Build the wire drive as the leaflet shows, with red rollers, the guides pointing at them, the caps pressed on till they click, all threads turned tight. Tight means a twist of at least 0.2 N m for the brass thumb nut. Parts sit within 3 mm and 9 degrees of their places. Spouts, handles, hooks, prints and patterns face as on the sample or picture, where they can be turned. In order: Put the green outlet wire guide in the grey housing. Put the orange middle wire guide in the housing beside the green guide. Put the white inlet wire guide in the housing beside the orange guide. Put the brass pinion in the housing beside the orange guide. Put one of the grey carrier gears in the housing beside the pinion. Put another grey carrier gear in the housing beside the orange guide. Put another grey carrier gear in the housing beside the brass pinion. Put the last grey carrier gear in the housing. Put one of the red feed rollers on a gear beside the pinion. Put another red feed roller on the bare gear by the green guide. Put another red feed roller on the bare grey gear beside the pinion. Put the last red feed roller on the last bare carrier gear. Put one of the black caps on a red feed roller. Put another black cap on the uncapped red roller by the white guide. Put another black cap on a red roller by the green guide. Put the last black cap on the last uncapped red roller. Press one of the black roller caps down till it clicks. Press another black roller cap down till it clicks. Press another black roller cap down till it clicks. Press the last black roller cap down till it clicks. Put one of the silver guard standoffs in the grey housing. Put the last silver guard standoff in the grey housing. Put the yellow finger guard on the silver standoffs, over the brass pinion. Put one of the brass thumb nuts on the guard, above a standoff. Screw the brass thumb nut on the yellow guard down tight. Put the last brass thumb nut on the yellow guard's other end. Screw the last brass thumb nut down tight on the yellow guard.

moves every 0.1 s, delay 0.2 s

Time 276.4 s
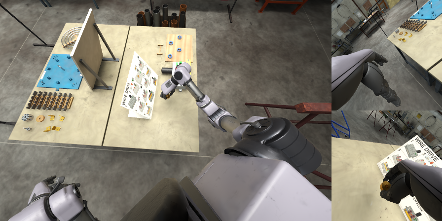C572 R507676339501600500410501457022t514529624i522566625m505566625r488542556l472539552e574642289 L388639213500600500598500482096t515512623i526395624m505394625r484394622l460398603e443641152

R535489538500511500500
R534490537500511500500
R531492534500511500500
R525495527500510500500
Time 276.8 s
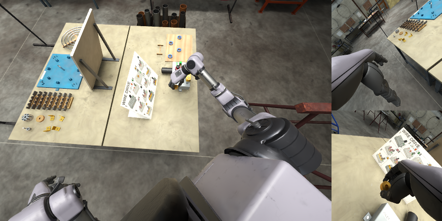C572 R522671354501600500404501471022t514529624i522566625m505566625r488543555l472540551e590630299 L388639213500600500598500482096t515512623i526395624m505394625r484394622l460398603e443641152

R516497518500508501500
R508498510501505500500
R503500503501502500500
hold
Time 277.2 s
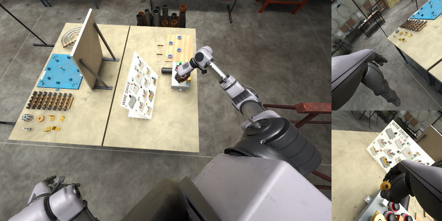C572 R529669363500600499401500483022t514529624i522566625m505566625r488543555l472540551e596624303 L388639213500600500598500482096t515512623i526395624m505394625r484394622l460398603e443641152

R500500500500500500500
hold
B503497500
B510489500
B521478500
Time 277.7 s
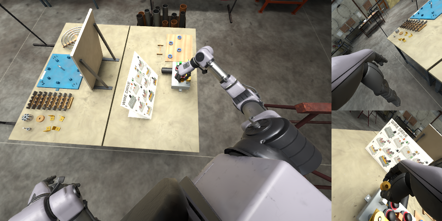C572 R529669363500600500401500483022t514529624i522566625m505566625r488543555l472540551e596624303 L388639213500600500598500482096t515512623i526395624m505394625r484394622l460398603e443641153

B532468500
B539461500
B541458500
B540458500
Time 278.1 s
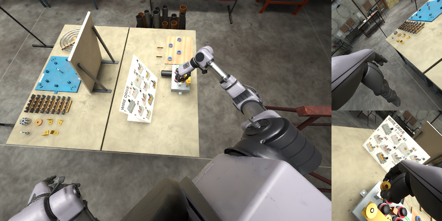C572 R533672372501600500401501483022t514529624i522566625m505566625r488543555l472540551e601626315 L393641222500600500599500483096t515512623i526395624m505394625r484394622l460398603e448644164

B535464500
B527472500
B516484500
hold
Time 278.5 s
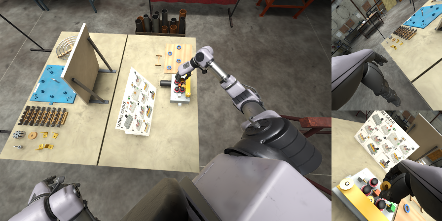C572 R531671366501600500401501483022t514529624i522566625m505566624r488543555l472540551e598626307 L390641216500600500598500483096t515512623i526395624m505394625r484394622l460398603e444644156

hold
hold
hold
hold
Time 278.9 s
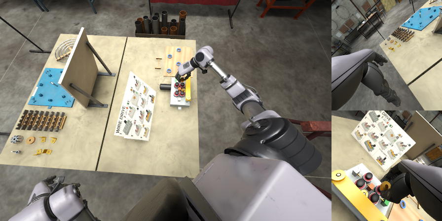C572 R529671362500600500402500483022t514529624i522566625m505566625r488543555l472540551e597626302 L389640212500600500599500483096t515512623i526395624m505394625r484394622l460398603e444643151

hold
R503500503500503500500
R508500509500507500500
R517501518500511500500
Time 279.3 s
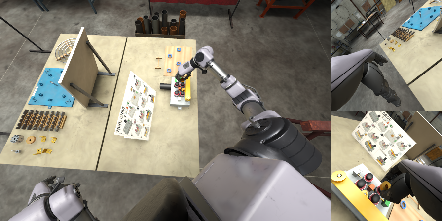C572 R530671363500600500401500483022t514529624i522566625m505566625r488543555l472540551e597625303 L390640212500600500599500483096t515512623i526395624m505394625r484394622l460398603e444643152

R523503525500514500500
R526506529500516500500
R524509526501515501500
R518511519501511500500
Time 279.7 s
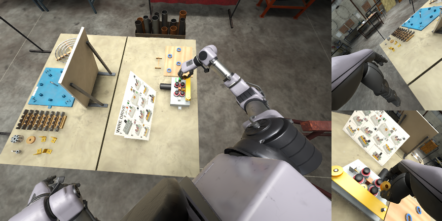C572 R537671371501600499400501500022t514529624i522566625m505566625r488543555l472540551e602621304 L390640212500600500599500483096t515512623i526395624m505394625r484394622l460398603e444643152

R511512511501508500500
R503507505
R501503501t505532486m500484494
hold
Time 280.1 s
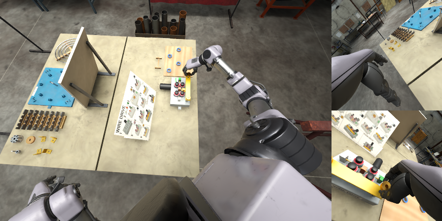C572 R543676378500600500401500515022t514529624i522566625m505566624r488543555l472540551e602620304 L389640212500600500599500483096t515512623i526395624m505394625r484394622l460398603e444643152

hold
hold
hold
hold
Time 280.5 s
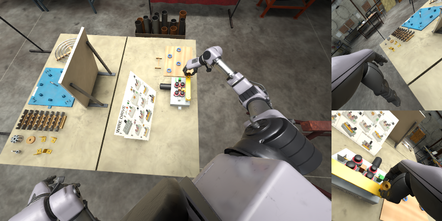C572 R544676378500600500401500515022t515529624i522566625m505566625r488543555l472540551e602621304 L390640212500600500599500483096t515512623i526395624m505394625r484394622l460398603e444643152

R499500499
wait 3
R502501500499500500500
R503504500
R502505501
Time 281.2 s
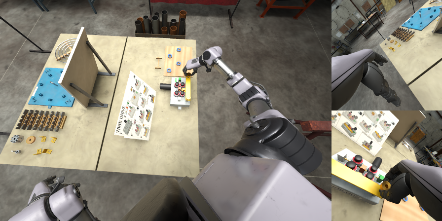C572 R543676378500600500401500515022t515529624i522566625m505566625r488543555l472540551e602621304 L390640212500600500599500483096t515512623i526395624m505394625r484394622l460398603e444643152

R500506500
R499505500
R500505500
R501503500
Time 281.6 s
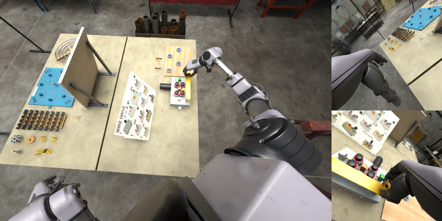C572 R544678378500600500401500515022t515529624i522566625m505566625r488543555l472540551e601622304 L390640212500600500599500483096t515512623i526395624m505394625r484394622l460398603e444643152

hold
hold
R500500500
hold
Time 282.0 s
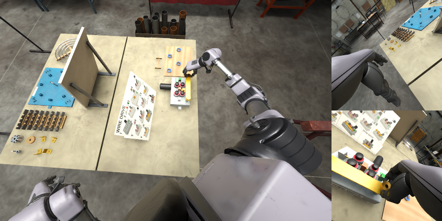C572 R544680378500600500401500515022t515529624i522566625m505567625r488543555l472540551e601622304 L390640212500600500599500483096t515512623i526395624m505394625r484394622l460398603e444643152

R500502500
R500504500
R500505500
R500504500500504500500
R501503499500520499500
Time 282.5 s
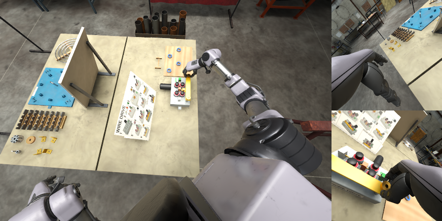C572 R544681378500600500401500515022t515529624i522566625m505566625r488543555l472540551e600623304 L390640212500600500599500483096t515512623i526395624m505394625r484394622l460398603e444643152

R501503499500537499500
R500503499500546500500
R500502499500548500500
R500502499500549500500
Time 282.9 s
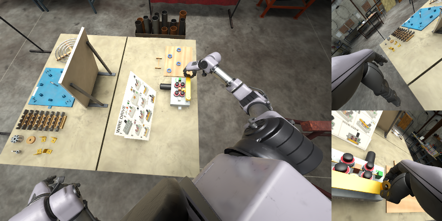C572 R544681378500600500417501555022t516529624i522566625m505566625r488543555l472540551e606625297 L390640212500600500599500483096t515512623i526395624m505394625r484394622l460398603e444643152

R500502499500546500500
R500502499501530500500t503531487m500484493
R500502499500512500500
hold
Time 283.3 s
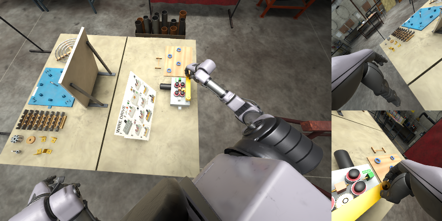C572 R543681378499600500462500592022t515529624i522566625m505566625r488543555l472540551e600635288 L389640212500600500599500483096t515512623i526395624m505394625r484394622l460398603e444643152

hold
Rt502524492i499486496m500488495
Rt501508498i500495499m500496499
Rt500499500i500501500m500500501
Rm500501500
Ri500501500
Rt500500499m500501500
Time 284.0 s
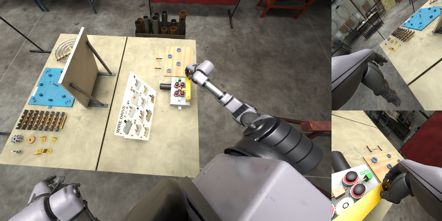C572 R543681378499600500464500593026t515527624i522568625m505567626r488543555l472540551e599635288 L390640212500600500599500483096t515512623i526395624m505394625r484394622l460398603e444643152

R500502499500500500500t500498500i500503500m500503500
Rt500492500i501507500m500507500r500499503l500499502
Rt500492501i501509500m500509500r500497506l501498505
Ri500505500m500505500r500498507l501498506
Rt500498500i500501500m500501500r500499506l500499505
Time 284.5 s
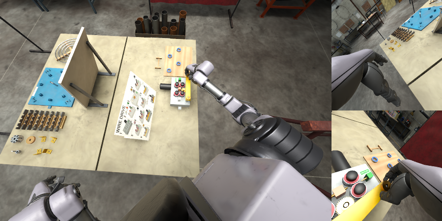C572 R543682378499600500464500593036t515522624i523573625m505573625r488542557l472539552e599635287 L390640212500600500599500483096t515512623i526395624m505394625r484394622l460398603e444643152

Ri500498500r500500504l500500504
R500499501m500499500r500500503
R499498504m500499500
R497497508
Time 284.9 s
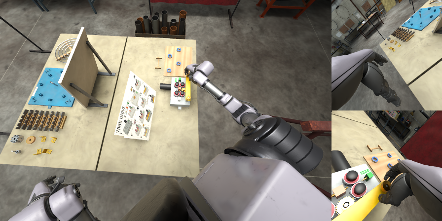C572 R543682378499600500464500593042t515518624i523576625m505576625r489541564l473538559e599635288 L390640212500600500599500483096t515512623i526395624m505394625r484394622l460398603e444643152

R489498508500498500500
R481499508500496500500
R479500512500495500500
R484499518500495500500t501505500
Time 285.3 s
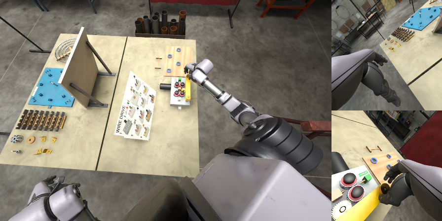C572 R541681380499600500462500592045t514515624i523575625m505575625r489541566l473538559e593637290 L390640212500600500599500483096t515512623i526395624m505394625r484394622l460398603e444643152

R496499522501495500500t500508500
R508499522501494500500t498508500
R519500513500494499500t496505500
R524501502500495499500
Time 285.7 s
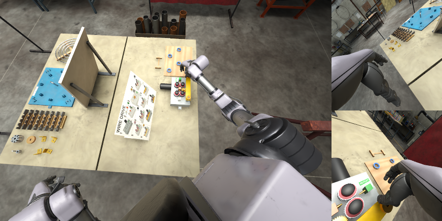C572 R536681387499600500455500590041t518519624i523575625m505575625r489541566l473538559e587636295 L389640212500600500599500483096t515512623i526395624m505394625r484394622l460398603e444643152

R521502489500495500500t497498500
R513502481500495500500t498495500
R502502477500495500500t500493501
R492501478500495500500t501492501
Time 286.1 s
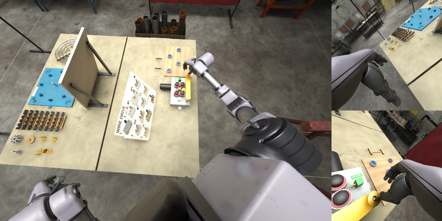C572 R544681387500600500449500586034t513526624i523575625m505575625r489541566l473538559e597632295 L390640212500600500599500483096t515512623i526395624m505394625r484394622l460398603e444643152

R482501485500495501500t504494501
R477501494500495501500t505498500
R478500505500495500500t505502500
R482499513500494500500t504505500
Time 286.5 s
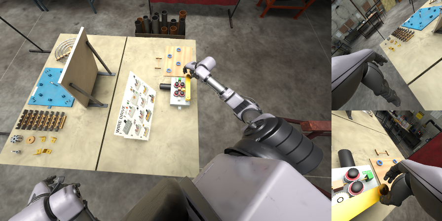C572 R540681380500600500443500582047t512513625i523575625m505575625r489541566l473538559e597634292 L390640212500600500599500483096t515512623i526395624m505394625r484394622l460398603e444643152

R491499520500495500500t502508500
R502499523500495500500t499509500
R514499518501494500500
R523499508501494500500t494503499
